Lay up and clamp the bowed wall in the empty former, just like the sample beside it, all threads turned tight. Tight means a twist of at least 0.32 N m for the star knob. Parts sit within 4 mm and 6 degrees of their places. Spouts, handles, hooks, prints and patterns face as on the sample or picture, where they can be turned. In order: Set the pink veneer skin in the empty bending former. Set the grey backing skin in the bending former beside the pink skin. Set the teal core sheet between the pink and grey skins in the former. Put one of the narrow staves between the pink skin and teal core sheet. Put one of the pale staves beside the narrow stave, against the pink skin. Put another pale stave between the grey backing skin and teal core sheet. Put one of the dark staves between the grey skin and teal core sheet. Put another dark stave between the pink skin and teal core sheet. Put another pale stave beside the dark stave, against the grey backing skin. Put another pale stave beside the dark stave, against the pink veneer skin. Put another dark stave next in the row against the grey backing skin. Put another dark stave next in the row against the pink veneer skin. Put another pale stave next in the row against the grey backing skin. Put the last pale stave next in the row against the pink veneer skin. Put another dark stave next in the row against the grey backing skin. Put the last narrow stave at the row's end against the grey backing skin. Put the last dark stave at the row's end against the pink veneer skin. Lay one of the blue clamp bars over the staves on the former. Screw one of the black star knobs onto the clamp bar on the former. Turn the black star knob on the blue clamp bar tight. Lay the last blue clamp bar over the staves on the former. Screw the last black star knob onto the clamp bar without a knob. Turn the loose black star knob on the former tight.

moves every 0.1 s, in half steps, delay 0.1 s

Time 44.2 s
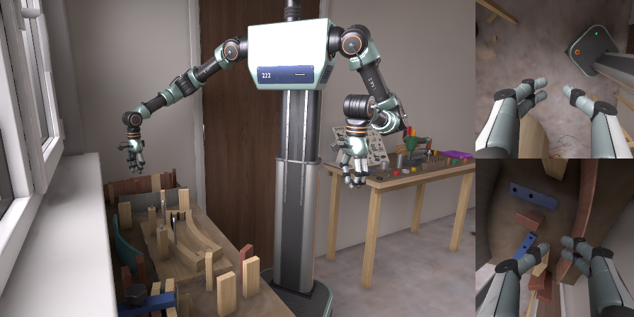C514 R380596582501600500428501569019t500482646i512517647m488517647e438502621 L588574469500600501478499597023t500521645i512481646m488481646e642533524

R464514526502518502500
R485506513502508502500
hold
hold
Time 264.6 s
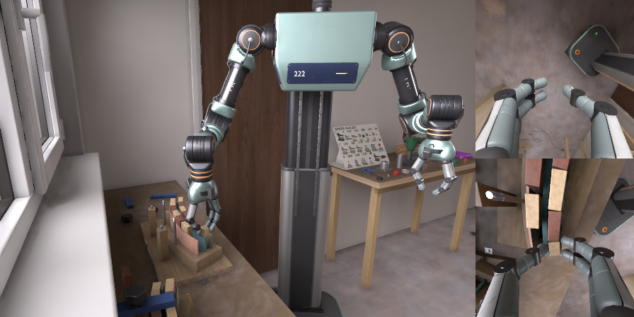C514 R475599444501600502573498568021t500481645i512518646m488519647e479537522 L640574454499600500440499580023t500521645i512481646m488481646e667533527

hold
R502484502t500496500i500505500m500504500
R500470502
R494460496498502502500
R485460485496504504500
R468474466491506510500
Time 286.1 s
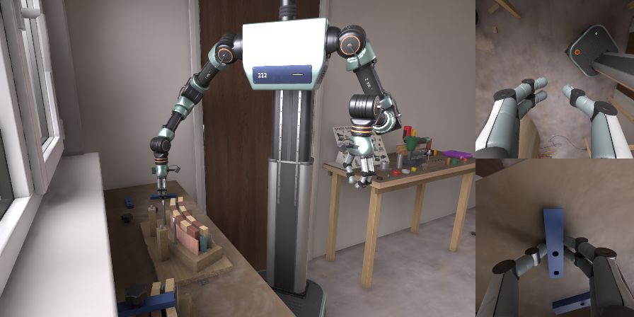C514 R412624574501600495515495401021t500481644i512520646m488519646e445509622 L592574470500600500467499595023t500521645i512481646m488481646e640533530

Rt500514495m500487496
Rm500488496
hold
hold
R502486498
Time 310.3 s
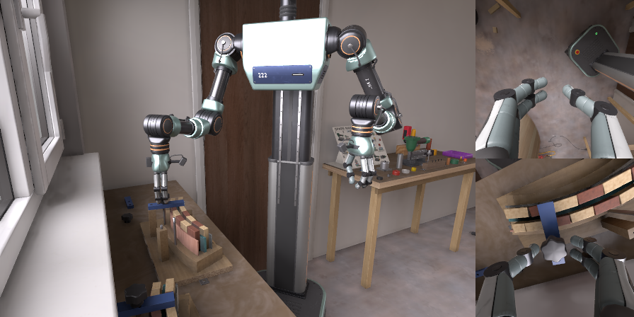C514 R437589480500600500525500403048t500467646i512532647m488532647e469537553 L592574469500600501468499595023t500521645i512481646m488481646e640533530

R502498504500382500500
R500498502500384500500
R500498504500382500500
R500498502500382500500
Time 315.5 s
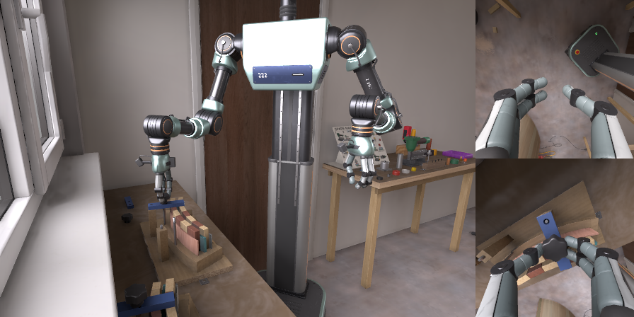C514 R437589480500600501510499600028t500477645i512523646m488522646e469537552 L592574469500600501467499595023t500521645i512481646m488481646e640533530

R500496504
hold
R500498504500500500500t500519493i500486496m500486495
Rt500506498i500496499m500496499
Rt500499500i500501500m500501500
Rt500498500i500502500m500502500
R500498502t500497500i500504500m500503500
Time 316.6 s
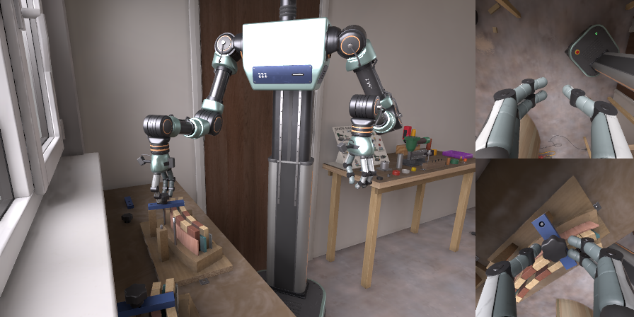C514 R437589481500600500521500598043t500469646i512529646m488529647e469537553 L592574470500600501468499595023t500521645i512481646m488481646e640533530

Rt500499500
R500498502500490500500
R500498502500450500500
R500498502500410500500
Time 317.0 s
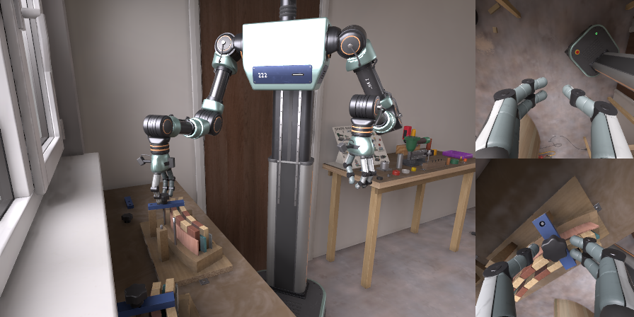C514 R437589481500600500515500599048t500467646i512532646m488532647e469537553 L592574469500600501468499595023t500521645i512481646m488481646e640533530

R500498502500388500500
R500498502500382500500
R500498502500380500500
R500498502500384500500
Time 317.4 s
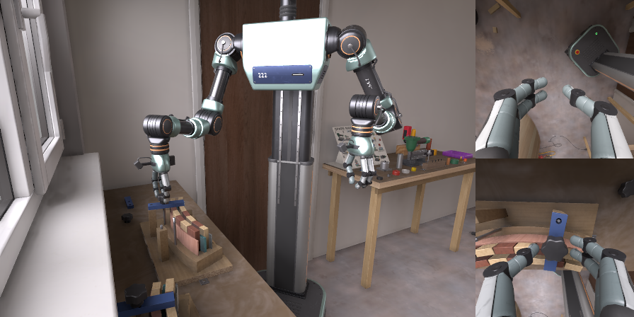C514 R437589480500600500441500581048t500467646i512532646m488532647e469537553 L592574469500600501467499595023t500521645i512481646m488481646e640533530

R500498502500384500500
R500498500500382500500
R500498500500384500500
R502498502500384500500
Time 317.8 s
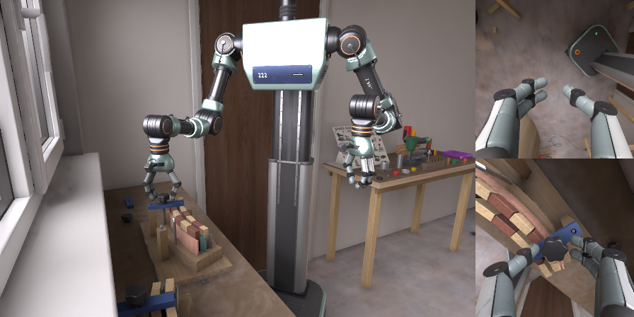C514 R436589480500600500401500512048t500467646i512532646m488532647e469537553 L592574470500600501467499595023t500521645i512481646m488481646e640533530

R502498502500384500500
R502500502500382500500
R500498502500382500500
R500498502500386500500
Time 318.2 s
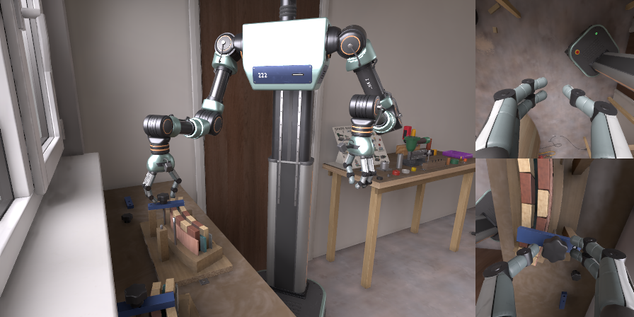C514 R437589480500600500424500435048t500467646i512532646m488532647e469537553 L592574469500600501467499595023t500521645i512481646m488481646e640533530

R500498502500384500500
R500498502500382500500
R500498502500384500500
R502498502500382500500
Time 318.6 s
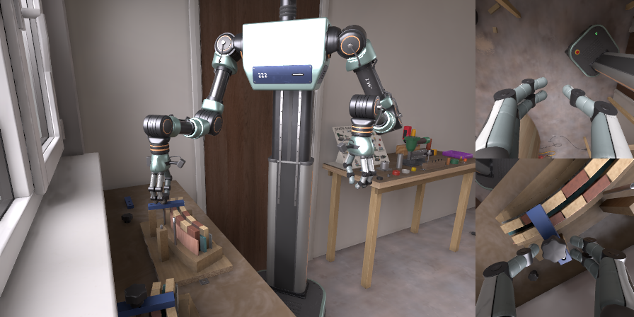C514 R437589480500600500495500400048t500467646i512532646m488532647e469537553 L592574469500600501468499595023t500521645i512481646m488481646e640533530

R502498502500384500500
R502498502500384500500
R500498502500382500500
R500498502500384500500
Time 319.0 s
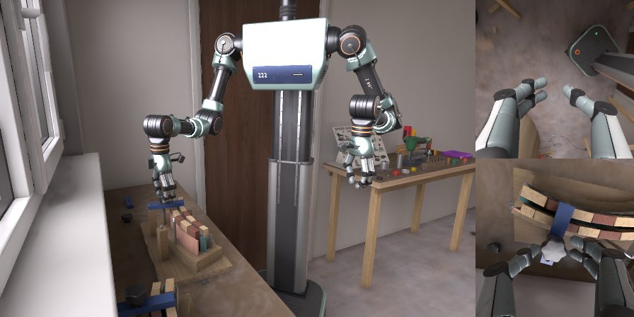C514 R437589480500600500570499429048t500467646i512532646m488532647e469537553 L592574469500600501468499595023t500521645i512481646m488481646e640533530

R500498502500384500500
R502498502500384500500
R502498502500384500500
R500498502500384500500
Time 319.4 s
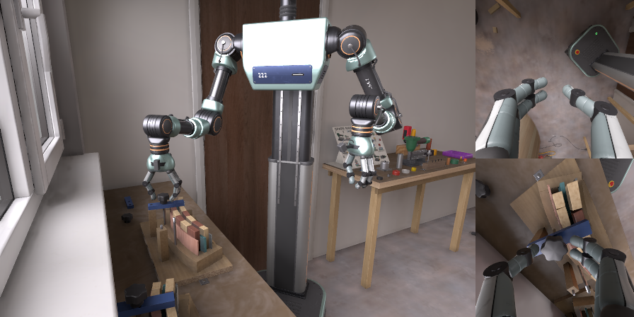C514 R437589480501600500600499503048t500467646i512532646m488532647e469537553 L592574469500600501468499595023t500521645i512481646m488481646e640533530

R500498502500384500500
R500500502500392500500
R502500502500434500500
hold
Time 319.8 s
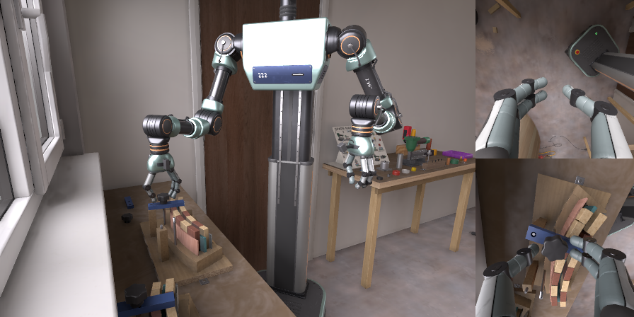C514 R437589480501600500570499571048t500467646i512532646m488532647e469537553 L592574469500600501468499595023t500521645i512481646m488481646e640533530

R500498504500496500500
R500498504t500505500i500495500m500495500
hold
Rt500505500m500495500
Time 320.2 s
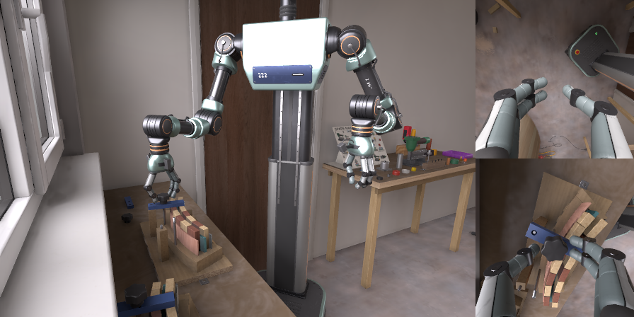C514 R437589480501600500567499574044t500469646i512530646m488530647e469537553 L592574469500600501468499595023t500521645i512481646m488481646e640533530

Rt500505500i500496500m500495500
Rt500501500i500496500m500495500
Ri500496500m500495500
Ri500496500m500495500
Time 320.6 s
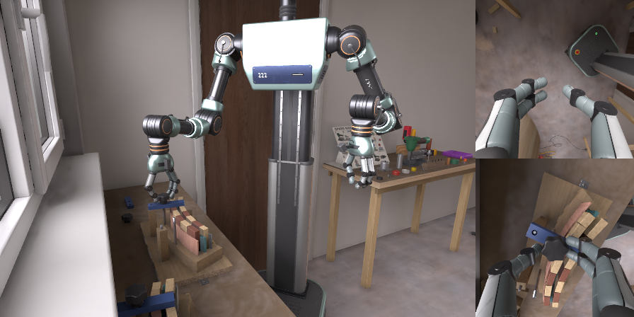C514 R437589480501600500567499574035t500472646i512525646m488524647e469537553 L592574469500600501467499595023t500521645i512481646m488481646e640533530

Ri500496500m500495500
Ri500496500m500495500
Ri500496500m500500499
Rt500502499i500499500m500499499
Rt500513496i500493497m500491497
Rt500522493i500486495m500484495
Rt500520493m500485495
R500498502498510502500t500519494
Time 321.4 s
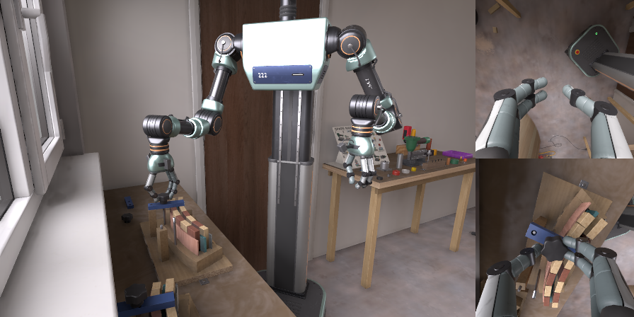C514 R437589480501600500567499574030t500473645i512520646m488519646e469537553 L592574469500600501468499595023t500521645i512481646m488481646e640533530

R502498502498550502500
R502498502500590500500
R500498500500612500500
R500498500500614500500t500520493i500487495m500485495
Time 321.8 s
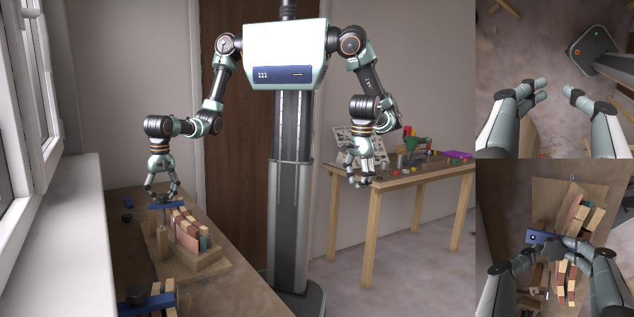C514 R437589480500600500587500549029t500473645i512520646m488519646e469537553 L592574470500600501467499595023t500521645i512481646m488481646e640533530

R502498500500616500500t500518494i500487496
R500498502500618500500m500486495
R500498502500616500500
R500498502498616500500
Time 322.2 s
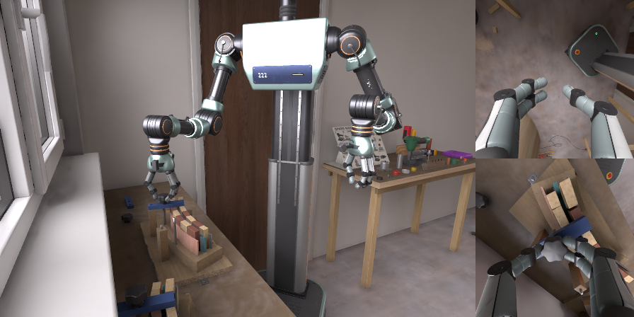C514 R437589480501600500595499470029t500473645i512520646m488519646e469537553 L592574470500600501468499595023t500521645i512481646m488481646e640533530

R502498502500616502500
R502498502500616500500
R500498500500616500500
R500498502500618500500t500521493i500486495m500484495
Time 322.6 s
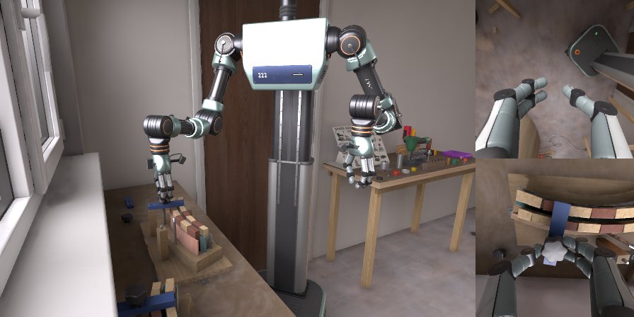C514 R437590480500600500544500410029t500473645i512519646m488519646e469537553 L592574469500600501467499595023t500521645i512481646m488481646e640533530

R500498502500616500500t500519494i500488496m500486496
R500498502500616500500
R500498502500616500500m500486495
R502498502500618500500
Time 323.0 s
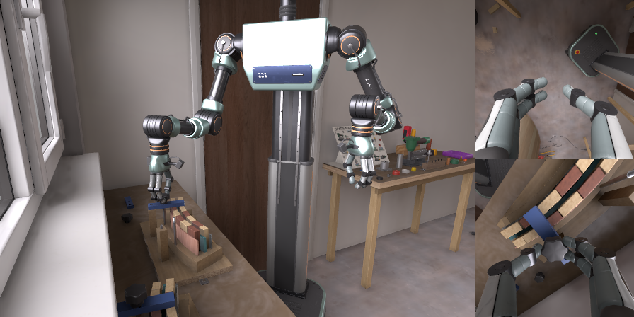C514 R437590480500600500463500407029t500473645i512519646m488519646e469537553 L592574470500600501468499595023t500521645i512481646m488481646e640533530

R502498502500618500500
R502498502500618500500
R502498502500614500500
R502498502500618500500
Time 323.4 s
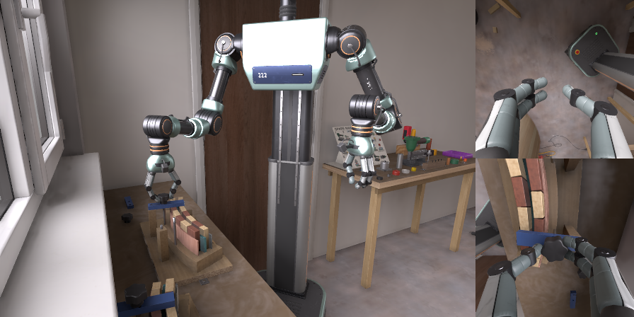C514 R436590480500600500407500463029t500473645i512519646m488519646e469537553 L592574470500600501468499595023t500521645i512481646m488481646e640533530

R502498502500618500500
R502498502500618500500
R500498502500618500500
R500498502500618500500
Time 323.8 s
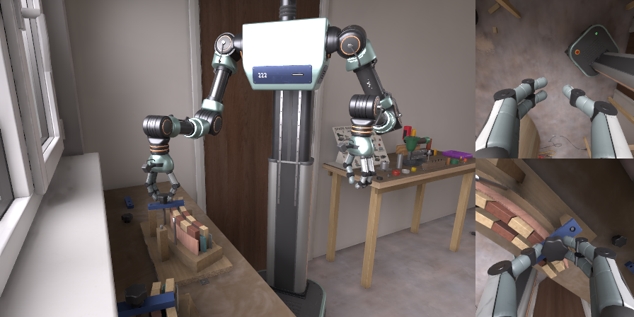C514 R437590481500600500410500543029t500474645i512520646m488520646e469537553 L592574470500600501468499595023t500521645i512481646m488481646e640533530

R502498502500616500500
R502498502500618502500
R502498502500618502500
R502498502498604500500
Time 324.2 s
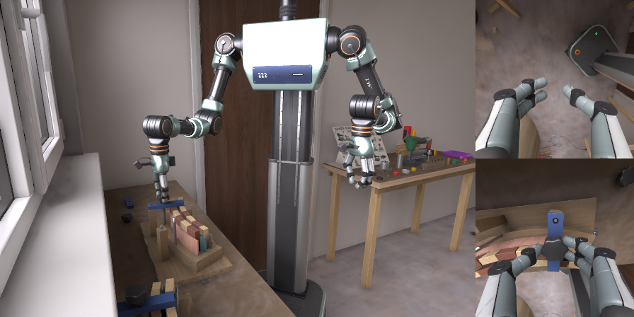C514 R437590481500600501471500596029t500474645i512520646m488519646e469537553 L592574469500600501467499595023t500521645i512481646m488481646e640533530

R500498502498568500500
hold
hold
R500498500500500500500t500517494
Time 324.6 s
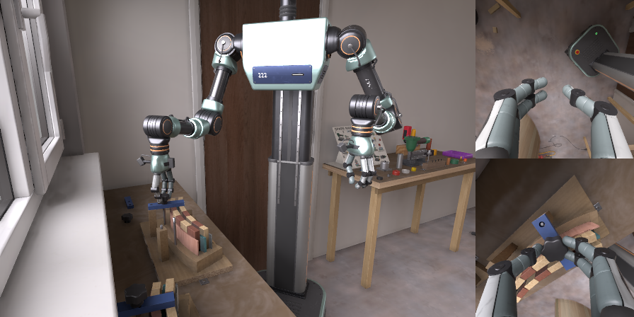C514 R437590481500600500520500598029t500474645i512520646m488519646e469537553 L592574470500600501467499595023t500521645i512481646m488481646e640533530

Rt500508498i500494498m500493498
Rt500499500i500500501m500500501
Rt500498500i500501500m500501500
Rt500497500i500503500m500503500
Rt500497500i500503499m500503499
R502498502t500494500i500510500m500511500
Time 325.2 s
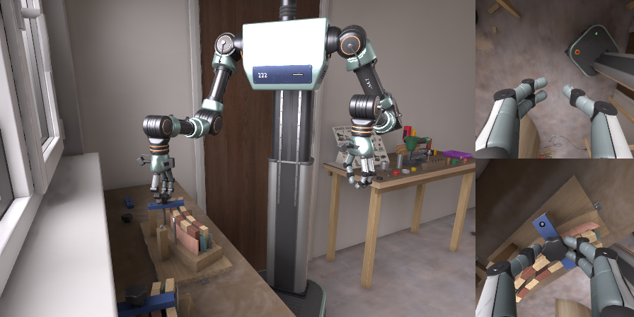C514 R437590480500600500520500598035t500471645i512523647m488522647e469537553 L592574470500600501468499595023t500521645i512481646m488481646e640533530

Rt500496500i500511500m500511500
Rt500498500i500508500m500508500
Ri500503500m500503500
hold
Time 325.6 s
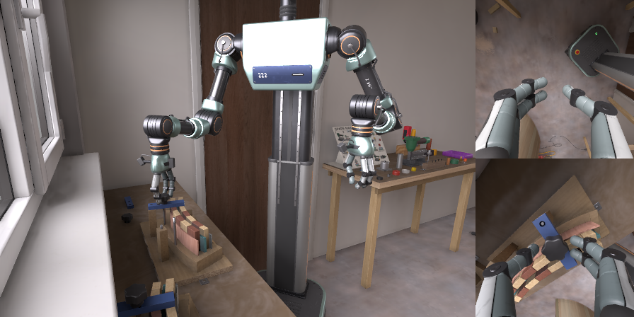C514 R437590480500600500520500598048t500467645i512532646m488532647e469537553 L592574469500600501467499595023t500521645i512481646m488481646e640533530

R500498502500472500500
R500498502500428500500
R500498502500394500500
R500498502500384500500
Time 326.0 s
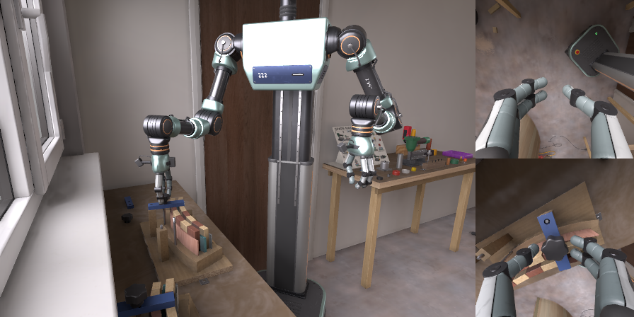C514 R437589480500600500488500599048t500467645i512532646m488532647e469537553 L592574469500600501468499595023t500521645i512481646m488481646e640533530

R500498502500384500500
R500498502500382500500
R500500502500382500500
R500500502500384500500
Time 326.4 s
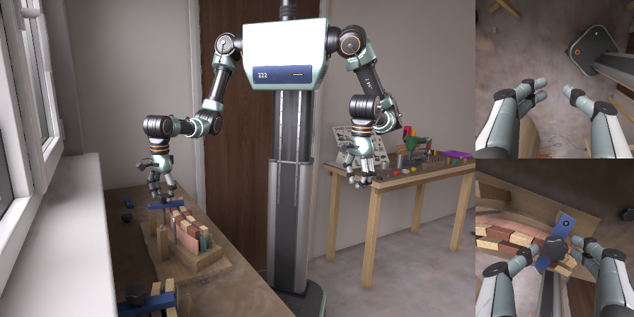C514 R437589480500600500420500559048t500467645i512532646m488532647e469537553 L592574469500600501468499595023t500521645i512481646m488481646e640533530

R500498502500382500500
R500498502500384500500
R500498502500384500500
R500498502500384500500
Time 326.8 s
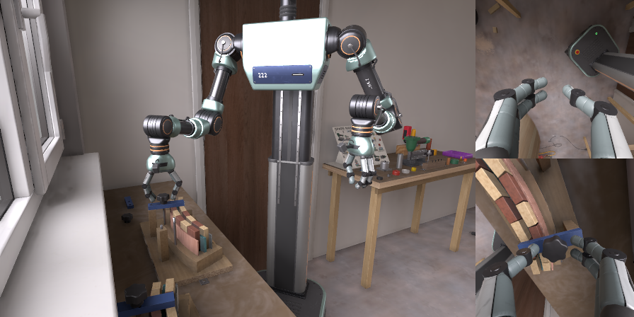C514 R437590480500600500402500481048t500467645i512532646m488532647e469537553 L592574469500600501468499595023t500521645i512481646m488481646e640533530

R500498502500382500500
R502498502500384500500
R502498502500382500500
R502498500500384500500
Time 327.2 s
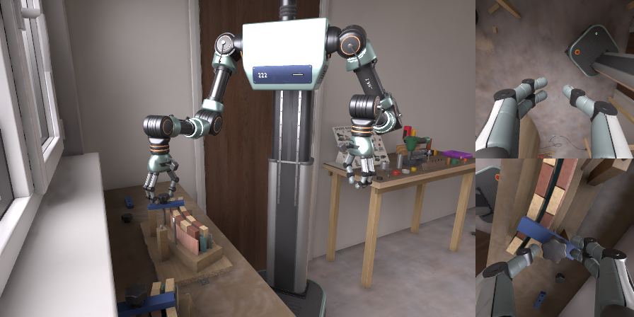C514 R437590480500600500447500415048t500467645i512532646m488532647e469537553 L592574469500600501468499595023t500521645i512481646m488481646e640533530

R500498500500382500500
R500498502500382500500
R500498502500384500500
R502498502500384500500
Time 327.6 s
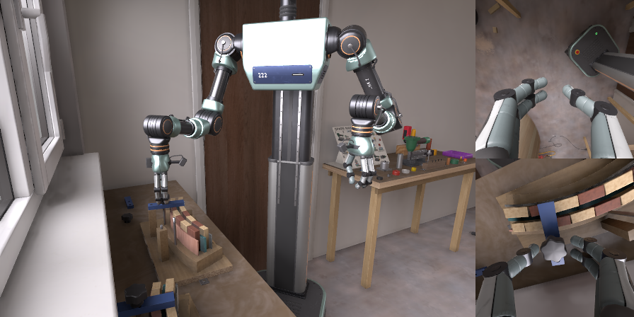C514 R437590480500600500526500403048t500467645i512532646m488532647e469537553 L592574469500600501468499595023t500521645i512481646m488481646e640533530

R502498502500382500500
R502498502500386500500
R500498502500384500500
R500498502500380500500
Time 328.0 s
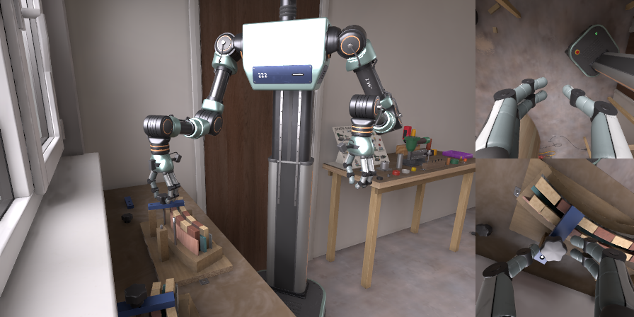C514 R437590480501600500588499453048t500467645i512532646m488532647e469537553 L592574469500600501468499595023t500521645i512481646m488481646e640533530

R500498504500382500500
R500500504500384500500
R500500502500384500500
R500498502500384500500
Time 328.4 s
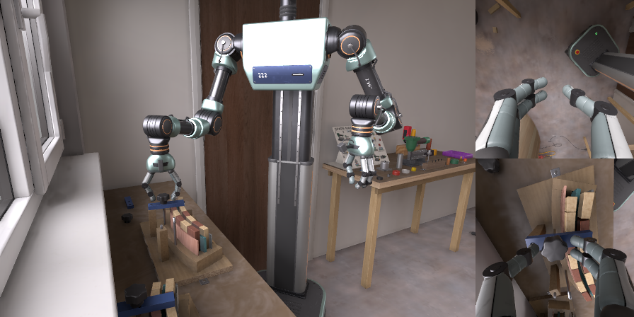C514 R437590480501600500594499533048t500467645i512532646m488532647e469537553 L592574469500600501468499595023t500521645i512481646m488481646e640533530

R502498502500412500500
R502498502500458500500
hold
R500498502m500499500
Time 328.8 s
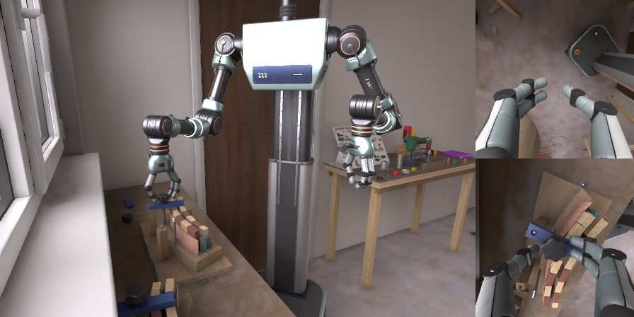C514 R437590480501600500567499575048t500467645i512532646m488532647e469537553 L592574469500600501468499595023t500521645i512481646m488481646e640533530

Rt500505500i500495500m500495500
hold
Rt500505500m500495500
Rt500505500i500495500m500495500
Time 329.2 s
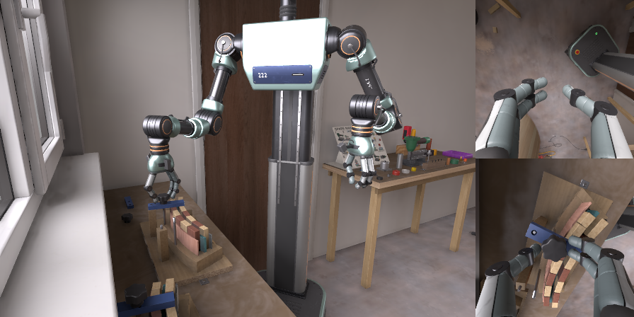C514 R437590480501600500567499574041t500471645i512529646m488529647e469537553 L592574469500600501468499595023t500521645i512481646m488481646e640533530

Rt500505500i500495500m500495500
Rt500505500m500495500
Rt500499500i500496500m500495500
Rt500499500i500495500m500499500
Rt500502500i500499500
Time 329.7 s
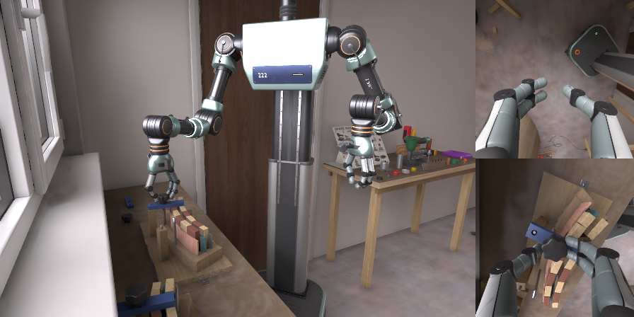C514 R437590480501600500567499574033t500473646i512523647m488524647e469537553 L592574469500600501467499595023t500521645i512481646m488481646e640533530

Rt500514496i500493498m500492497
Rt500523491i500486495m500484494
Rt500521492m500484495
R500498502500528500500t500519493
R502496504500572502500
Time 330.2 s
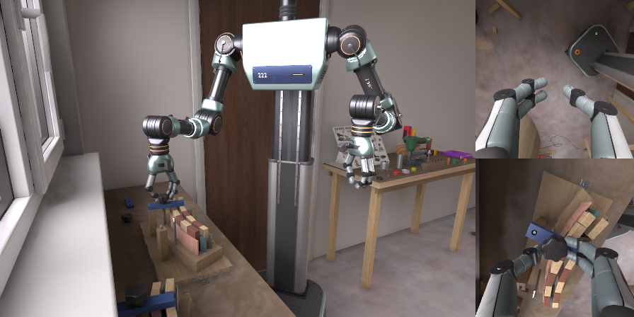C514 R437590480501600500568499573028t500477645i512522646m488522646e469537553 L592574469500600501467499595023t500521645i512481646m488481646e640533530

R502498504500604502500m500486496
R500498502500616500500t500519493
R500498502498616500500t500522492i500484495m500484495
R502498502498618500500t500524490i500483494m500483494
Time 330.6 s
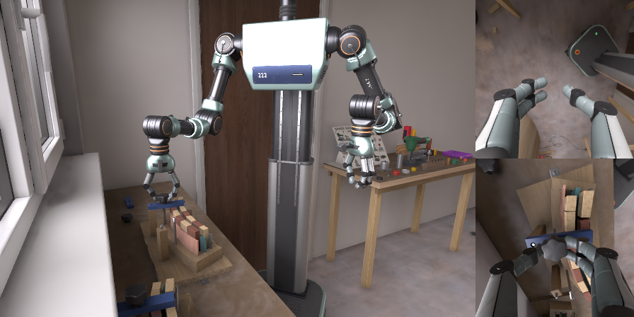C514 R437590480501600500599499511028t500477645i512522646m488522646e469537553 L592574469500600501467499595023t500521645i512481646m488481646e640533530

R502498502500618500500
R502498502500616500500t500525489i500481493m500482493
R502496502500618500500t500526489m500481493
R504496502500616500500
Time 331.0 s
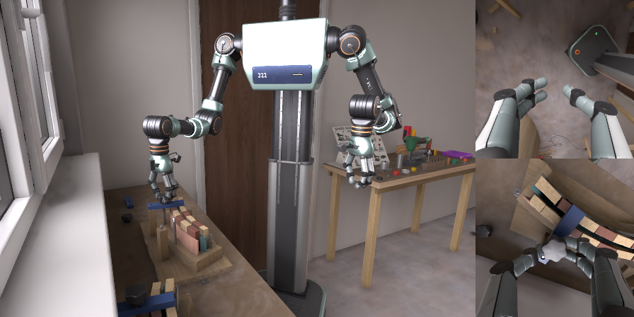C514 R436590480500600500576500435027t500477645i512522646m488521646e469537553 L592574469500600501468499595023t500521645i512481646m488481646e640533530

R502496502500618500500
R504498500500618500500
R504498500500618500500
R504496500498618500500
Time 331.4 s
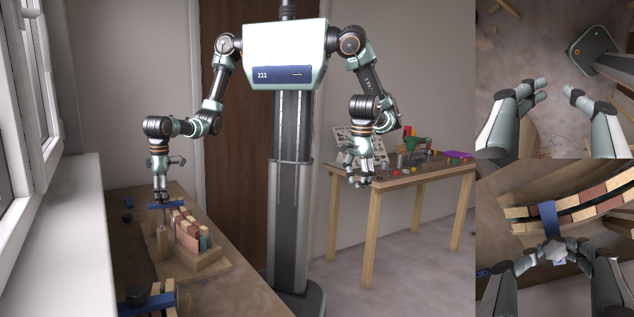C514 R436590481500600500504500400026t500477645i512522646m488520646e469537553 L592574470500600501468499595023t500521645i512481646m488481646e640533530

R504496498498598500500
R502498500500468500500i500480493m500485495
hold
hold
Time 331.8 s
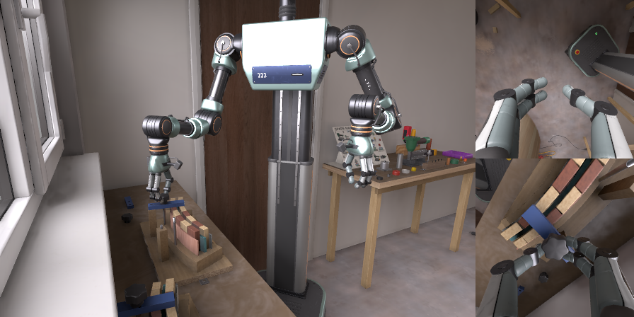C514 R435590481500600500476500403024t500478645i512523646m488517645e468537553 L592574470500600500468499595023t500521645i512481646m488481646e640533530

Ri500477491m500489496
hold
R510498499500502500500
R514498495500516498500
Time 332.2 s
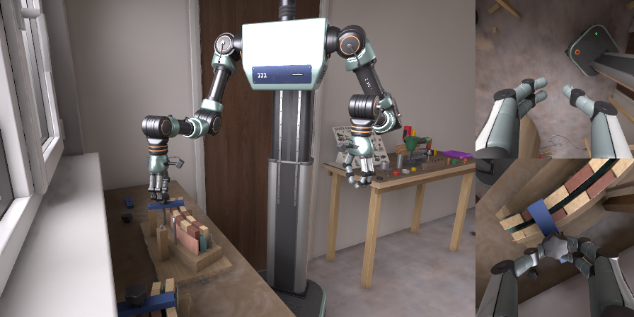C514 R435590481500600500486500401024t500478645i512523646m488516645e468537553 L592574470500600501467499595023t500521645i512481646m488481646e640533530

R518498493500530498500
R518498493498536498500
R516498493498532498500
R516498493498520498500
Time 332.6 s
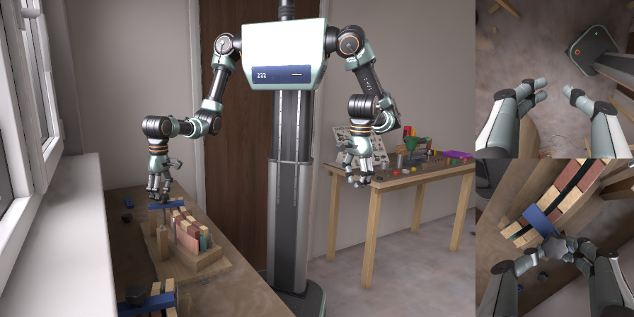C514 R435590481500600500465500406024t500478645i512522646m488517645e469537553 L592574470500600500468500595023t500521645i512481646m488481646e640533530

hold
R517498491
hold
R517498491498500498500
R517498491498492498500
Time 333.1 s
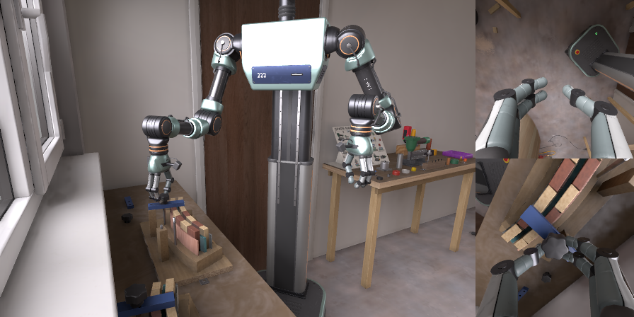C514 R435590481500600501461500408024t500478645i512522646m488517645e469537553 L592574470500600500468500595023t500521645i512481646m488481646e640533530

R517498491498488498500t500515494i500487496m500493498
Rt500503500i500498500m500499500
Rt500499500i500501500m500501500
Rt500498500i500503500m500503500
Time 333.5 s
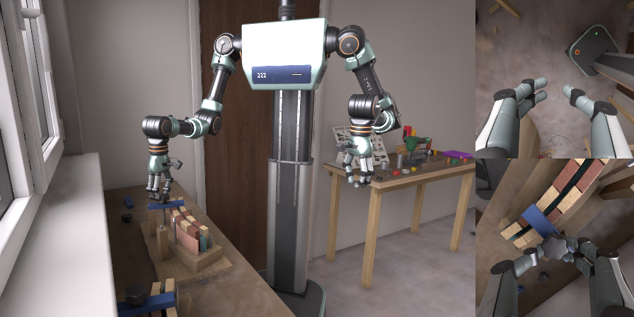C514 R435590481500600500467500406025t500477645i512523646m488517645e469537553 L592574470500600500468500595023t500521645i512481646m488481646e640533530

Rt500498499i500504500m500504500
Rt500496499i500506500m500508500
Rt500496499i500504500m500509500
Rt500496500m500510500
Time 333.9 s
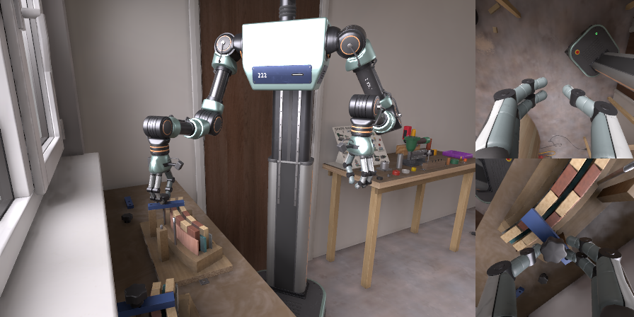C514 R437590480501600500466500406036t500472645i512526646m488523646e469537552 L592574469500600501467499595023t500521645i512481646m488481646e640533530

Ri500502500m500506500
Rt500499501m500502501
Rt500501501m500499501
Rt500501500
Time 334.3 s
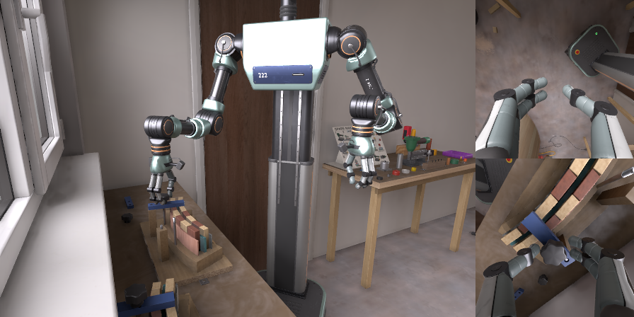C514 R438590479501600500467500406045t500468645i512529646m488531646e470537552 L592574469500600501467499595023t500521645i512481646m488481646e640533530

hold
hold
R500482502t500501500m500499500
R498466504t500508499i500495500m500494499
